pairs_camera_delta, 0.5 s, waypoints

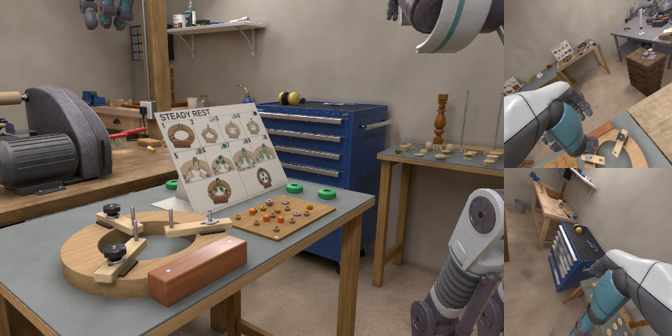R 532 -561 1422, 0 97 24, -5 -24 97, 119, tips 21 -14 152, 30 130 154, 6 130 155. L -245 -247 643, -7 97 24, -75 -21 63, 47, tips 22 -24 153, 33 -91 154, 9 -91 155. Base. Camera 373, 0 -97 -24

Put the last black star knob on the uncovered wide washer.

R: position x=+0 y=+0 z=+0 | L: position x=-17 y=-123 z=+158 rotation rx=+2.2 ry=-24.1 rz=+0.5 grip=+1 thumb thumb_x=+0 thumb_y=+0 thumb_z=+0 index index_x=+0 index_y=+0 index_z=+0 middle middle_x=+0 middle_y=+0 middle_z=+0 | base forward=+0 left=+0 turn_left=+0.0
